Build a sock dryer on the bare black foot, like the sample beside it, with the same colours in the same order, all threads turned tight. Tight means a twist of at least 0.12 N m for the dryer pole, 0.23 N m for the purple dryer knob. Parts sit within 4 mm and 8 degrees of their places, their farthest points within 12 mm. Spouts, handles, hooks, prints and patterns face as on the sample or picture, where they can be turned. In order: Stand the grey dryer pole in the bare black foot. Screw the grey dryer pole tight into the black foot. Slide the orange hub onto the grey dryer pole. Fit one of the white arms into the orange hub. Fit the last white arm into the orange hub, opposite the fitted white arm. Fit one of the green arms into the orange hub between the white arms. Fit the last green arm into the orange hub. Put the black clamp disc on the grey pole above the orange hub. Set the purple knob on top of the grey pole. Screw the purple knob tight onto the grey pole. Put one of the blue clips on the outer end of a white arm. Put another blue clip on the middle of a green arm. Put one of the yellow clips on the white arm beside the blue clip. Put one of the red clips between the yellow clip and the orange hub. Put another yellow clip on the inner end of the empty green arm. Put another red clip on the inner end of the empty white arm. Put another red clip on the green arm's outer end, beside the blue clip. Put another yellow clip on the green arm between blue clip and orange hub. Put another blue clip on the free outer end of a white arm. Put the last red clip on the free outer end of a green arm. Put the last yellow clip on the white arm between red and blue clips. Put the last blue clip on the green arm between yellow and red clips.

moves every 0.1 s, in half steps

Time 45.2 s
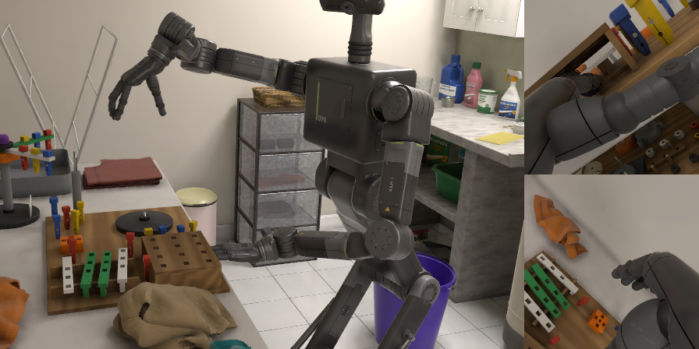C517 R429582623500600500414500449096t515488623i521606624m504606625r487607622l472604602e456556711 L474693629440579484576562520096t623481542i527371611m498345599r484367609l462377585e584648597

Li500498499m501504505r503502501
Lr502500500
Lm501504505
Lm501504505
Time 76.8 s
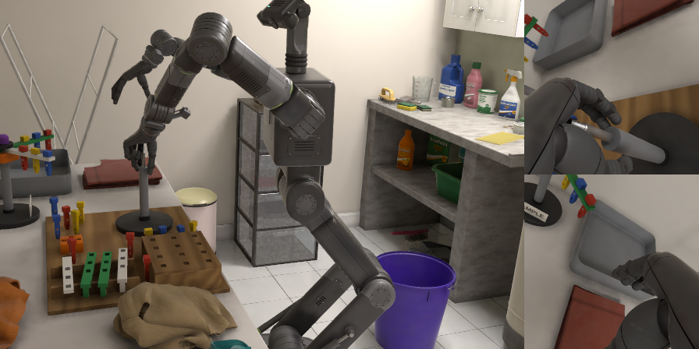C517 R395604770500600500401500488096t515488623i521606624m504606625r487607622l472604602e471579828 L419637685501600500572499430036t515479625i523428625m506428625r490460566l478461559e472536622

L501500494502474500500e502498502
L500498498500474500500
L500496500500474500500e492526470
L502496500500474500500
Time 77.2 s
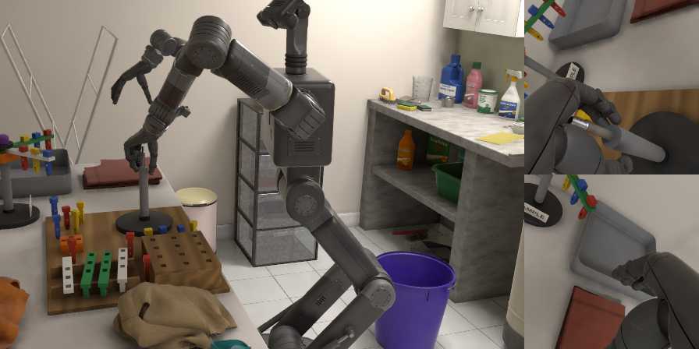C517 R395604769500600500401500488096t515488623i521606624m504606625r487607622l472604602e470579828 L419637685502600501583499444036t515479625i523428625m506428625r490460566l478461559e471537620

L500498498500474502500
L502498498500458502500
L502498500500428500500
L502498500500402500500e463538523
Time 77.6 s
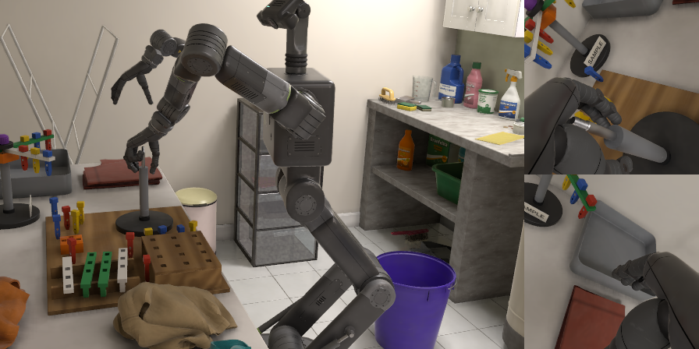C517 R395604769500600500401500488096t515488623i521606624m504606625r487607622l472604602e471579828 L419637685501600501598499479036t515479625i523428625m506428625r490460566l478461559e469542619

L502498500500392500500
L502498500500390502500e454538558
L502498500500390502500e450556557
L504500499500390500500
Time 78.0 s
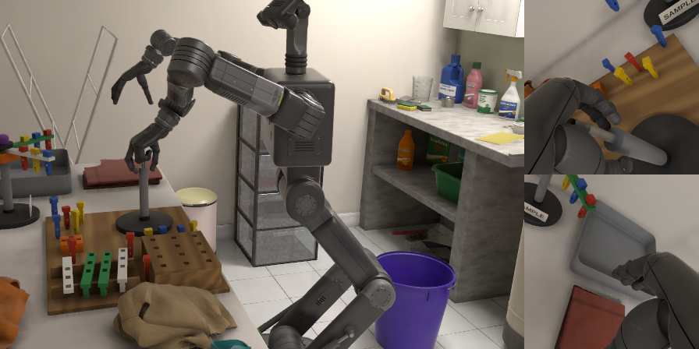C517 R395604770500600500401500488096t515488623i521606624m504606625r487607622l472604602e471579828 L419636685499600502585500553036t515479625i523428625m506428625r490460566l478461559e460550628

L503500496500390498500
L502500498500390498500
L502500498498388498500e479526573
L502498500498408500500
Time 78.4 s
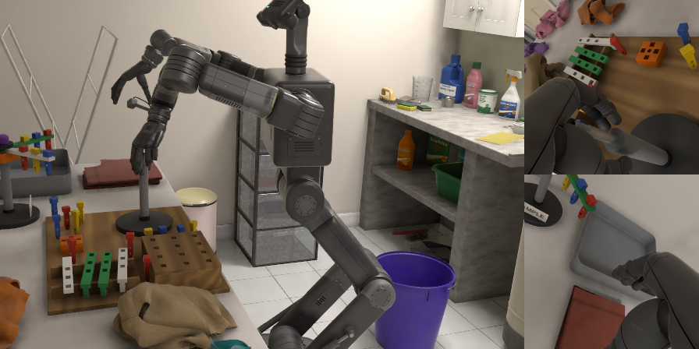C517 R395604769500600500401500488096t515488623i521606624m504606625r487607622l472604602e470579828 L419637685499600501524500597036t515479625i523428625m506428625r490460566l478461559e454557642

L502498500500450500500e495504534
hold
L503498496500500500500
hold
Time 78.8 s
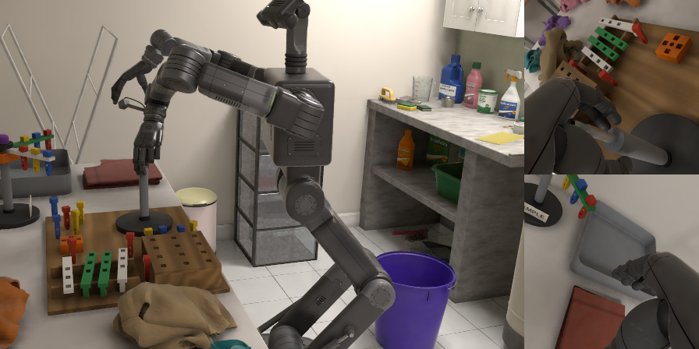C517 R395604769500600500401500488096t515488623i521606624m504606625r487607622l472604602e470579828 L419637685499600501511500599036t515479625i523428625m506428625r490460566l478461559e453558646

Lt500497500i500502500m500502500
Lt500494500i500505500m500505500
Lt500494500i500505500
L502498498500502500500t500494500i500505500m500505500
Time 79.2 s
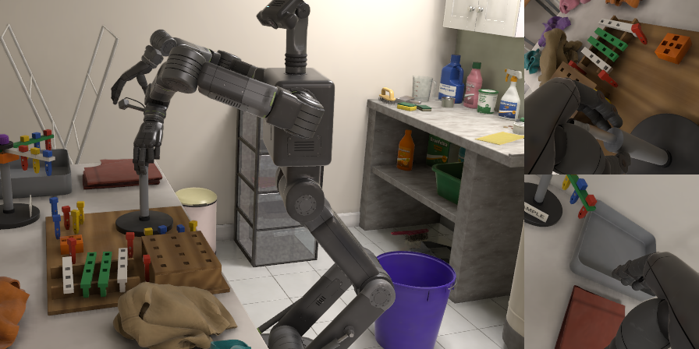C517 R395604769500600500401500488096t515488623i521606624m504606625r487607622l472604602e470579828 L419637685499600500511500599026t515473625i523433625m506433625r490460566l478461559e453558646

L503498496500506500500t500495500i500505500m500505500
L503496496500512500500t500500499i500505500m500505500
L503498496500518500500i500501500m500505500
L502498498500536500500t500494498i500502499m500501499
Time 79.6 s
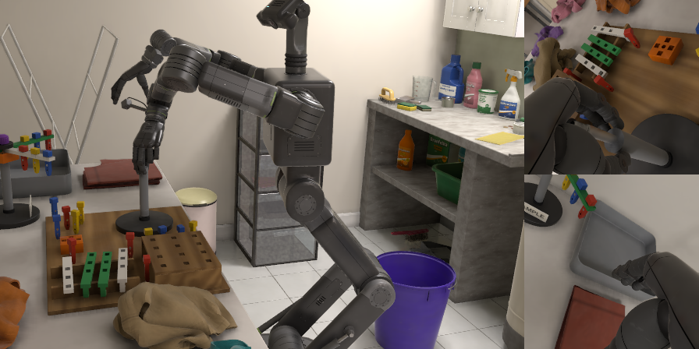C517 R395604769500600500401500488096t515488623i521606624m504606625r487607622l472604602e470579828 L419637685500600500521500598022t516474624i524436626m506438626r490460566l478461559e454557645

L502498498500556500500t500485497i499505498m500503498r500500499l501500499
L502498498500584500500t501482496i499508498m500505498r500500497l501500497
L501498496500602500500m500506498
L501498496500612500500t501483495i499509497m500507497r500500497l501500497e520500410
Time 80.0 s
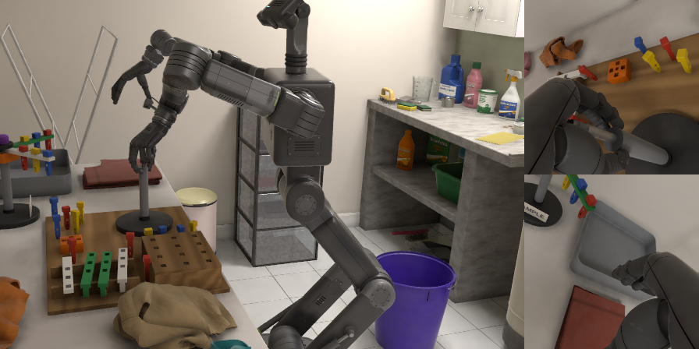C517 R395604770500600500401500488096t515488623i521606624m504606625r487607622l472604602e470579828 L419637685500600500574500567019t515471624i524436626m506437625r490460563l479461557e456554636

L501498496500614500500t501481494i499510497m499508496r500500497
L500498498500616500500t502479493i498511497m499509496l501499498
L500498498502616500500i498510497r500500497l500500498e540510402
L502498498502608500500l500500498
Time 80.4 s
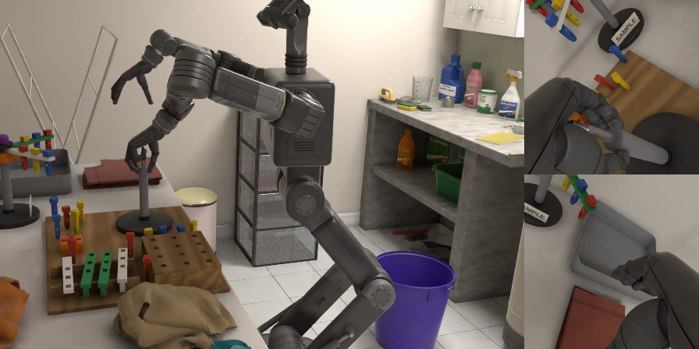C517 R395604769500600500401500488096t515488623i521606624m504606625r487607622l472604602e470579828 L419637685500600500600499493019t515470624i524436626m506438625r490460560l479460554e462556616

L502498498502602500500r500499497l500500498e539508430
L502498498500590500500
L502498498502576500500
L502498498502566500500i499511496r499499499l500499499
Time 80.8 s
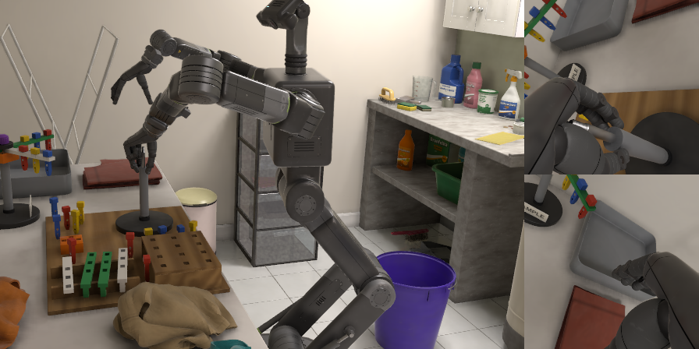C517 R395604769500600500401500488096t515488623i521606624m504606625r487607622l472604602e471579828 L419637685500600500578500438019t515470624i524436626m506437625r490459557l479460552e468557605

L500498498502562500500
L500498500500562500500e497554475
L500496500500562500500i498511497r500499499l500499499e492590470
L502498498500564500500e489604475
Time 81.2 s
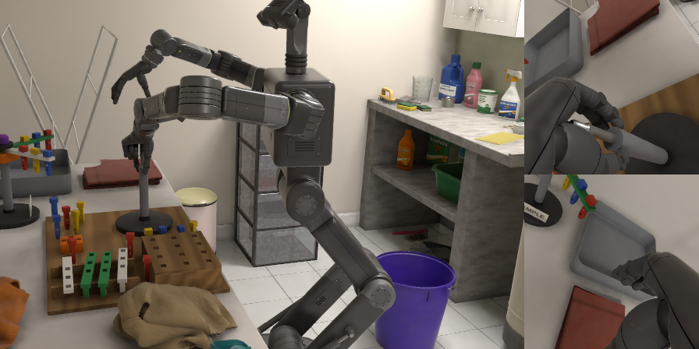C517 R395604769500600500401500488096t515488623i521606624m504606625r487607622l472604602e471579828 L418637685500600500545500411019t515470624i524436625m506437625r490458556l478459551e468567600

L502496500502570500500e486608491
L502496500500586500500e474606517
L502498498500602500500
L502498500500612500500
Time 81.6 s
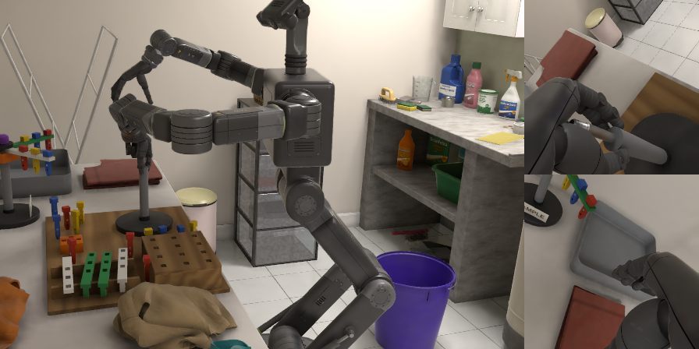C517 R395604769500600500401500488096t515488623i521606624m504606625r487607622l472604602e471579828 L418637685501600500485500401019t515470624i524436626m506437625r490458556l478458551e463587603

L502498500502616500500
L504498499502618502500e450506596
L504498499500618502500e452484607
L504498499498618502500
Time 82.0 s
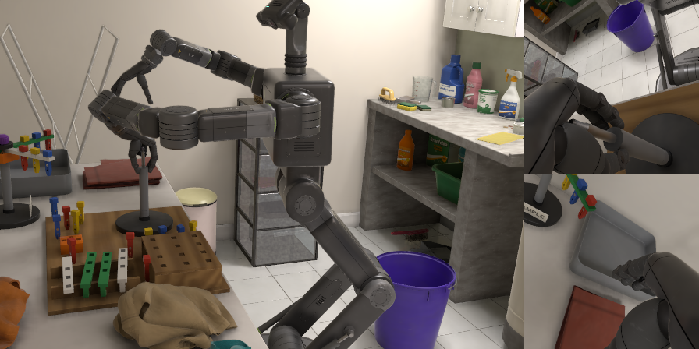C517 R395604769500600500401500488096t515488623i521606624m504606625r487607622l472604602e471579828 L418637685500600501418501443019t515470624i524436626m506438625r490458556l478458551e454589621

L504498499498618502500e468478608
L504498499498616502500e478456600
L505498497498618502500e486450587
L503498496498618502500e493450574
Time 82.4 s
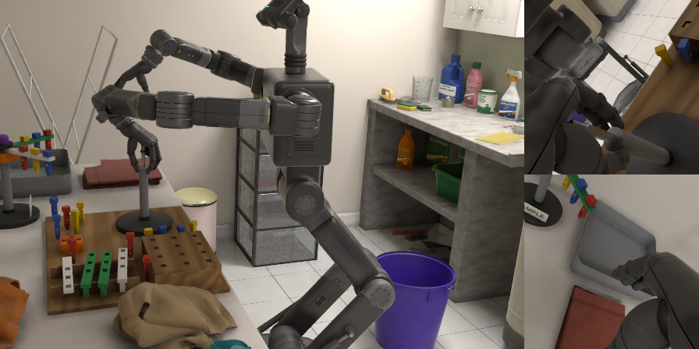C517 R395604769500600500401500488096t515488623i521606624m504606625r487607622l472604602e471579828 L419637686501600501402500521019t516471624i524437625m506438625r490458556l478458551e449582640

L503498496498610502500e499452555
L503496496498572502500
L503496496498530502500
hold
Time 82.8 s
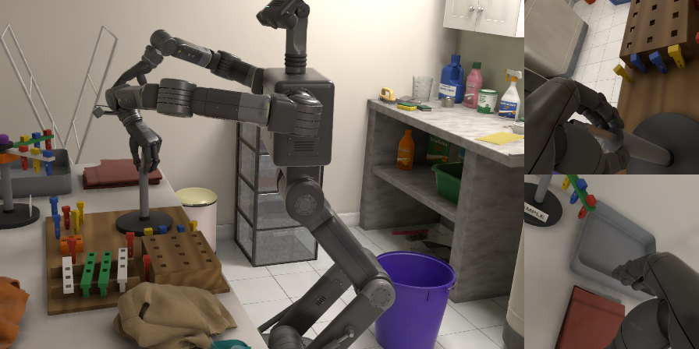C517 R395604769500600500401500488096t515488623i521606624m504606625r487607622l472604602e471579828 L419637686501600501419501559019t516470624i524437626m506438625r490458556l478458551e449576647

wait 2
Lt500489497i499506498m500504498
Lt499500500i500501500m500501500
L501498496497498504500t500501500i500499500m500499500
L499498496497492504500t500501500i500498500m500498500
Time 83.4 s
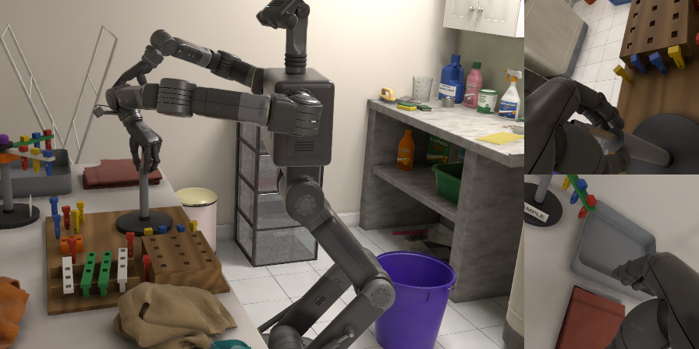C517 R395604769500600500401500488096t515488623i521606624m504606625r487607622l472604602e471579828 L419637686501600500419501559022t516473625i524436626m506437625r490458556l478458551e449576647

L498498498499474504500t500501500i500498500m500498500
L499498496499452504500t500502500i500497500m500497500e500506488
L501498496500424502500t500506500i500494500m500492500r500500503l500501503
L501498494500402500500r500501504e502510458
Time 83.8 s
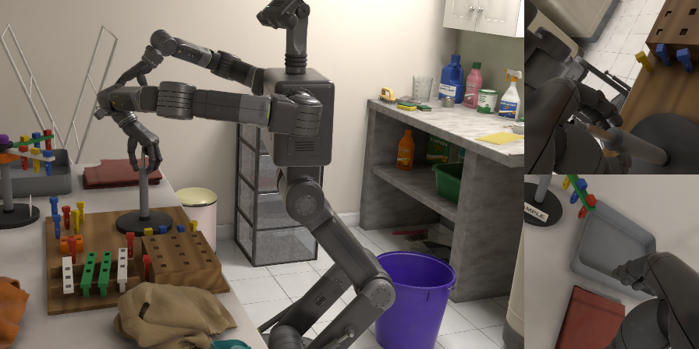C517 R395604769500600500401500488096t515488623i521606624m504606625r487607622l472604602e470579828 L418637686499600499403500522032t516477625i524430626m506430625r490458558l478459552e449578644

L501498496500392500500t499503500m500496500r500503504l501502506
L503498495500390500500r500501505l500501503e514502421
L505498497500390500500r500501504l500500503
L505496497500392500500r500499503l500500502e527494406
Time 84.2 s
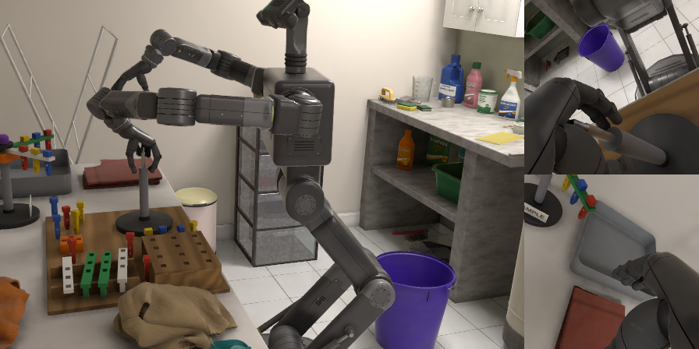C517 R395604769500600500401500488096t515488623i521606624m504606625r487607622l472604602e471578828 L418637685500600498410499457036t515478625i524428626m506428625r490460563l478460557e451578630

L505498497500390500500r500500502
L503498496502390502500r500500502l501500501e542478404
L502498498502390502500l501500501
L504496499502392502500e549454428
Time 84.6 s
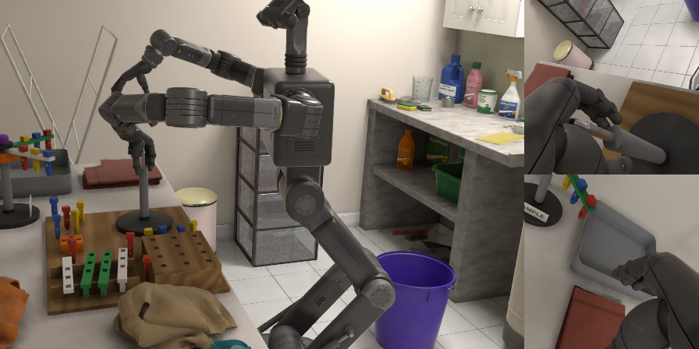C517 R395604769500600500401500488096t515488623i521606624m504606625r487607622l472604602e471579828 L418637685501600498475499403036t515478625i524428626m506428625r490460566l479461559e459575611

L506498499502396502500l500500501
L504498499502400502500e542416474
L504498501502406500500
L504496503500416500500
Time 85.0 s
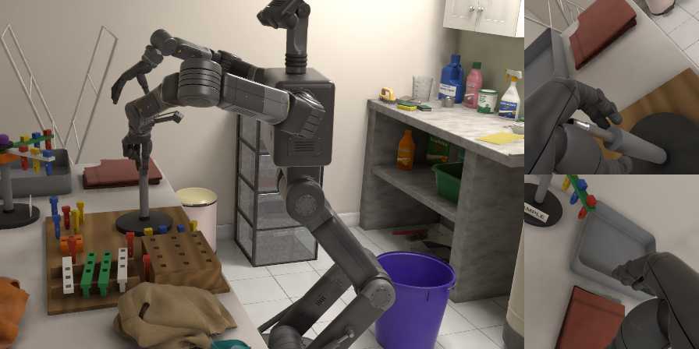C517 R395604769500600500401500488096t515488623i521606624m504606625r487607622l472604602e471579828 L419637685501600500535499406036t515478625i524428626m506428625r490460566l478460559e468559605

L504498503500424500500
L502496498502442500500e520376610
L503496496502460500500e515426578
L503498496500472500500e507470538
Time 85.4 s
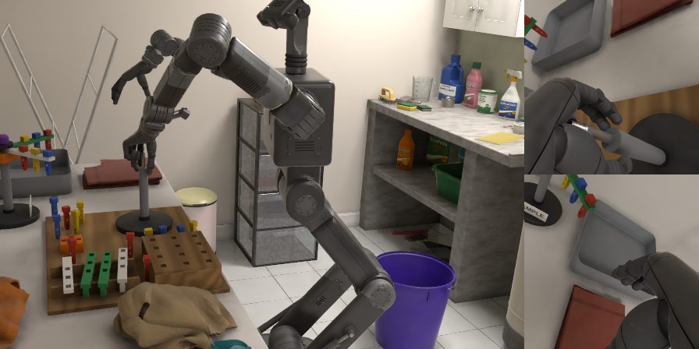C517 R395604770500600500401500488096t515488623i521606624m504606625r487607622l472604602e471579828 L419637686501600500569499428036t515478625i524428626m506428625r490460566l478460559e471536622

L501498496500474500500e503488515
L501500496500474500500e498502498
L500496500500474500500
L502496500500476500500
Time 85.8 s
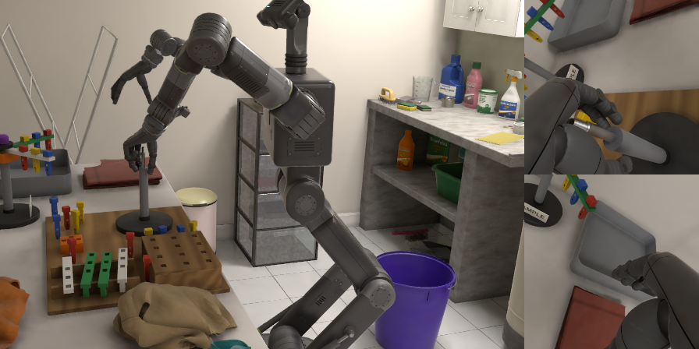C517 R395604769500600500401500488096t515488623i521606624m504606625r487607622l472604602e470579828 L419637685502600500582499443036t515478625i524428626m506428625r490460566l478460559e471536623

L502498500500476500500
L502498498502470500500
L502498498500448500500
L502498500500422500500e473534505
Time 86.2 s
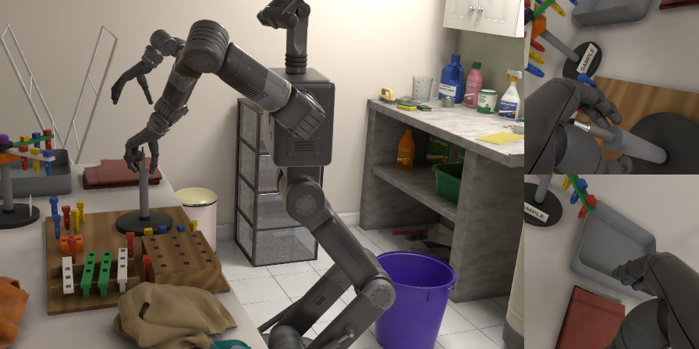C517 R395604769500600500401500488096t515488623i521606624m504606625r487607622l472604602e471579828 L419637685502600501595499469036t515478625i524428626m506428625r490460566l478460559e470540620

L502498502500404502500e458552514
L502498500500396502500
L500498498500392500500e454544556
L500498498500390500500e452556558
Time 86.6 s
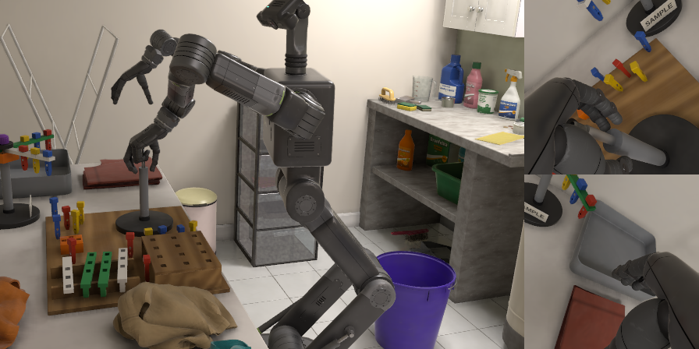C517 R395604770500600500401500488096t515488623i521606624m504606625r487607622l472604602e471579828 L418637686500600502591499541036t515478625i524428626m506428625r490460566l478460559e461548627

L503500496498390500500
L503500496498390500500
L502498498500390500500
L502500500500392500500e482522570
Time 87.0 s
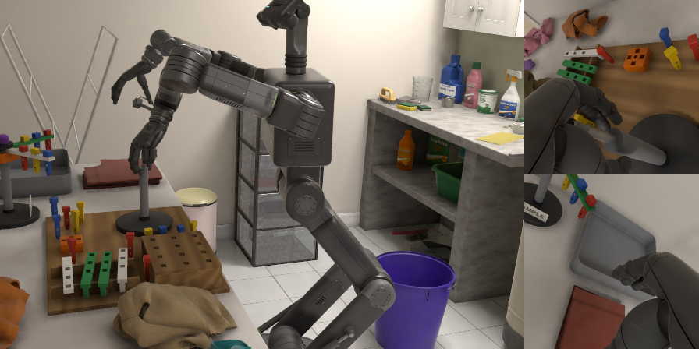C517 R395604769500600500401500488096t515488623i521606624m504606625r487607622l472604602e470579828 L418637686499600501545499589036t515478625i524428626m506428625r490460566l478460559e454557639

L502498498498422500500
L502498498498462500500
hold
L503498496
